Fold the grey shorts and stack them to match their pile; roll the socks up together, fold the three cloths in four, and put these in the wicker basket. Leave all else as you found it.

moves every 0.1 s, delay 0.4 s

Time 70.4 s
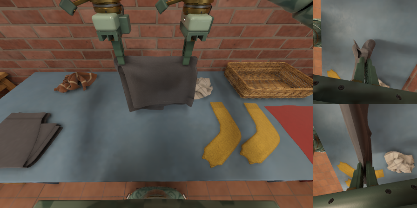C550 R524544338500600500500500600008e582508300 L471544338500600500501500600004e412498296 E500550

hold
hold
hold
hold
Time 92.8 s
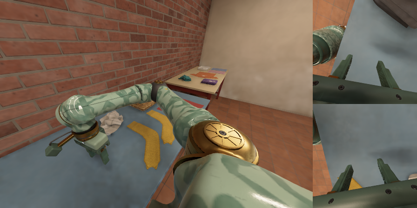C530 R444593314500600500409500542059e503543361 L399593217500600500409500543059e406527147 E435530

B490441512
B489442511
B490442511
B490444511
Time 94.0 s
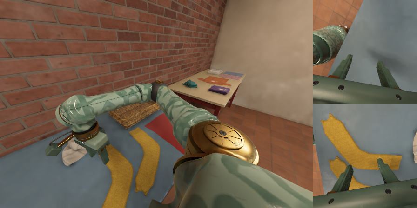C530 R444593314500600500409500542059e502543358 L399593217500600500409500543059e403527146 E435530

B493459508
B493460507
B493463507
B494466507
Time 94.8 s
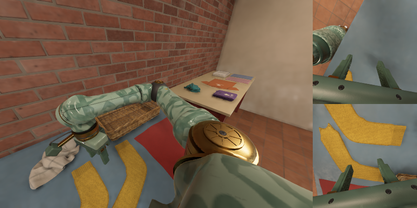C530 R444593314500600500409500542059e501543358 L399593217500600499409500543059e403527145 E435530

B496478504
B496480504
B497483503
B498486503
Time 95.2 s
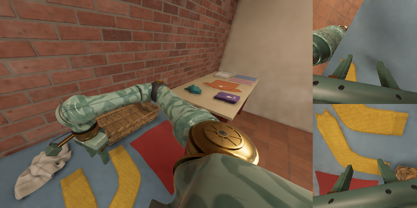C530 R444593314500600500409500542059e501543358 L399593217500600499409500543059e403527145 E435530

B498490502
B498492502
B499494501
hold
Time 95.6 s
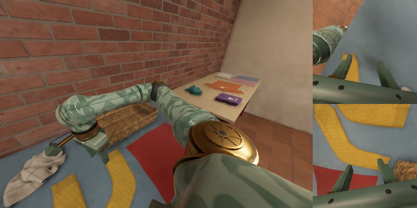C530 R444593314500600500409500542059e501543358 L399593217500600499409500543059e403527145 E435530

hold
hold
hold
hold
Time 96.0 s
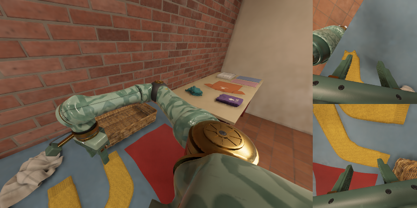C530 R444593314500600500409500542059e501543358 L399593217500600500409500543059e403527146 E435530

hold
hold
hold
E511505
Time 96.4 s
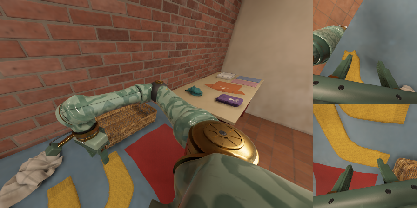C530 R444593314500600500409500542059e502543358 L399593217500600500410500543059e403527145 E435530

E537518
E571535
E603551
E624562
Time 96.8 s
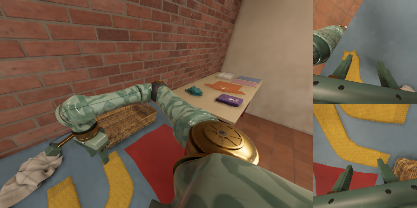C530 R444593314500600500409500542059e502543358 L399593217500600500410500543059e403527146 E435530

E630565
E621561
E596549
E560530
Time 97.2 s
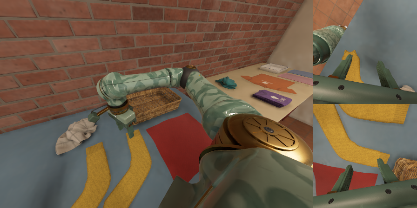C541 R479589330500600500432500573059e549539349 L401589257500600500432500573059e378524189 E457541

hold
hold
hold
hold
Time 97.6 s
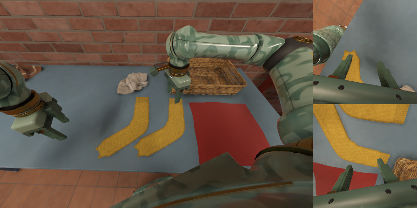C554 R522586332500600500468500595059e593536321 L420586298500600500468500595059e371520245 E481553

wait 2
R503502502501507501500 L515502497
R506504505502515502500 L530505494500499500500
R507505506502518503500 L536507494
R507505505502518503497 L535507494500499500497
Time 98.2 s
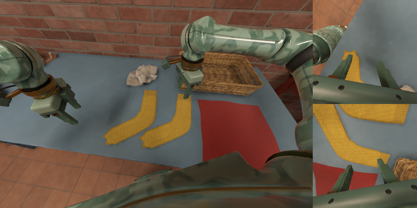C555 R528585331500600500474500597059e598535315 L424585303500600500475500597059e372520254 E485555

R506505505502518502497 L533507494
R506505505503518502500 L532507493
R506506506503517502500 L531506494
R506506506502517502500 L531506494500499500500
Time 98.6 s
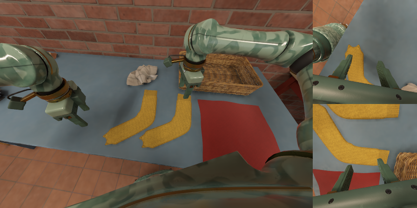C555 R530587333497600503492497600059e601536313 L434587301499600500474500596059e376519260 E485555

R505506506502518503500 L530507495
R505506506502518503497 L528508495500499499497
R506506505502517502500 L527508495500499499500
R505507505503517502500 L526507495
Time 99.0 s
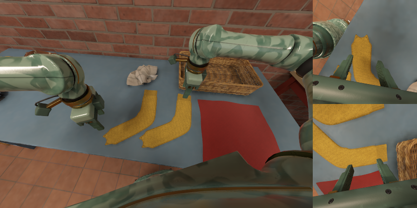C555 R532589335495600507518494598056e604537311 L448590299499600500473500596056e384518270 E485555

R505507506503517502500 L525507495
R505507506502518503500 L524508496500499500500
R505507506502518503500 L523508496
R505507506503517502497 L522508496500499499497
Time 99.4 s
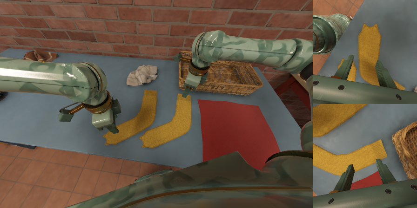C555 R535592338494599511544492589053e607538309 L461594296499600500471500596053e394518279 E485555

R504507506503517502500 L520508496501499499500
R504508505502518502500 L518508496
R504508505502518502500 L518508496500499500500
R504508506502517502500 L517508497
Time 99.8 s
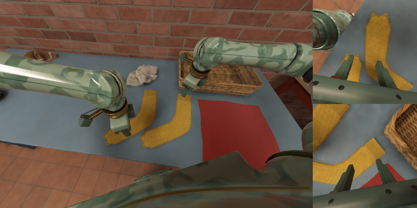C555 R537596341494598516567492574053e608539307 L471597295499600499470500596053e404519286 E485555

R504508506503517503500 L515508497
R503508506503518503497 L513509498500499500497
R503508506502518502500 L512509497
R503509506502517502500 L511509498
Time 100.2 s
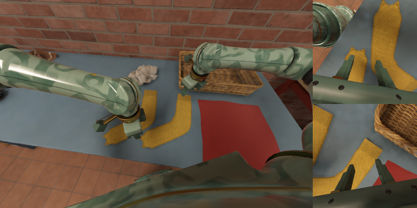C555 R539600344497598522586492551050e609541307 L481602293500600500469500595050e414521291 E485555

R503509505503517502500 L510508498500499499500
R503509505503518502500 L509508498
R502508506502517503500 L506509498501499500500
R502509506502517503497 L505509499501499500497
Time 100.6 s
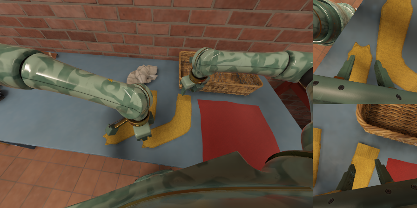C555 R541603346499597525596494529047e609542307 L486605292499600500468500595047e419523293 E485555

R502509506503518502500 L504509499
R502509505502517502500 L502509499
R501509505501510501500 L500509499
R501510505 L500509500
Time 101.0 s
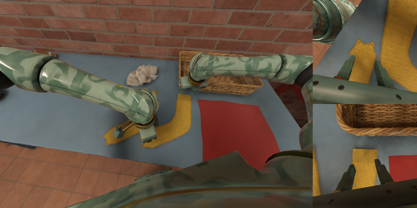C555 R542607349502596528600497503047e608544308 L489609291500600500467500594047e423526294 E485555

R501511505 L500510499
R501511505 L500510499
R500511505 L500510500500499500500
R501512505 L500510500
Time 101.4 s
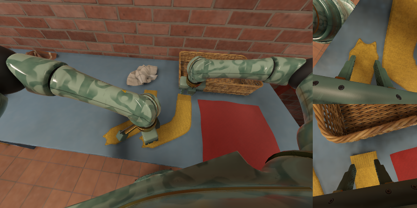C555 R543611351506595530598500481044e606546309 L490613291500600500467500594044e424529295 E485555

R501512505 L500510499500500500500
R500511505 L500510499
R500507503
L500502500
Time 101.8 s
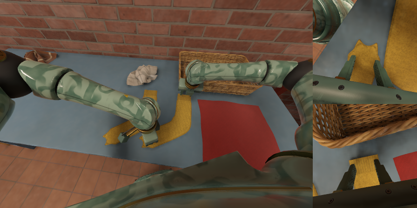C555 R543616354506595530598500481044e604548309 L490618291500600500466500594044e425533295 E485555

hold
hold
R500501499 L500500500
L500501500
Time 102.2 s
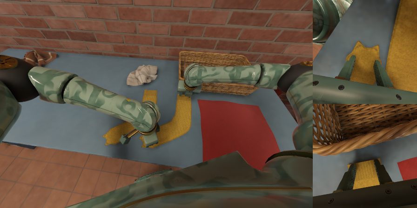C555 R543621356506595530598500481044e603550310 L490622291500600500466500594044e425536295 E485555

R500501499 L500501499
hold
hold
hold
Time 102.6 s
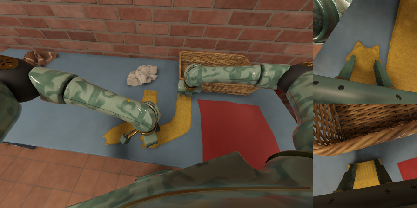C555 R543622356506595530598500481044e603551310 L490622291500600500466500594044e425536295 E485555

R500501500 L500501500
R500502500 L500502500
hold
hold
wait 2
